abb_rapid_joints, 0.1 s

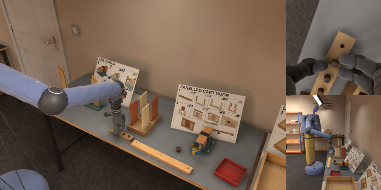R joints 63 51 -84 80 -69 -13 68, 785 -456 27, 3 3 -100, 68 73 5, 20, tips 0 -22 159, 15 21 160, -15 20 160. Torso joints 892. Base. Camera 320 -1587 1101, 42 73 -54, 86 -51 -2
MoveAbsJ [62.8,51.2,-83.8,79.6,-69.0,-13.0,67.7], vmax, fine, tool0;
g_MoveTo 20.3;
Set_thumb [0.0,-22.2,159.0];
Set_index [15.2,20.7,160.0];
Set_middle [-15.2,20.4,160.3];
Set_torso [891.9];
Set_base [0.0,0.0,0.0];

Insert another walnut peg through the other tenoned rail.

MoveAbsJ [62.6,51.1,-83.9,79.3,-68.7,-13.0,67.4], vmax, fine, tool0;
g_MoveTo 20.2;
Set_thumb [0.0,-22.6,159.1];
Set_index [15.2,20.5,160.5];
Set_middle [-15.2,20.5,160.4];
Set_base [-0.1,0.0,0.0];
